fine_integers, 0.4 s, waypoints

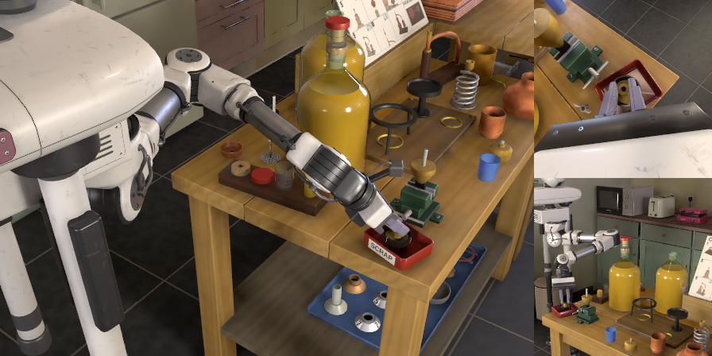R 701 -252 61, 61 -33 -72, -49 -87 -1, 20. Base. Camera -134 -722 802, 59 58 -56, 70 -72 -1
70145,-25226,6058,26690,-6984,10785,1963,0,0,0

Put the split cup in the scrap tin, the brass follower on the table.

70134,-25219,4568,26644,-6961,10832,1363,-11,1,-1
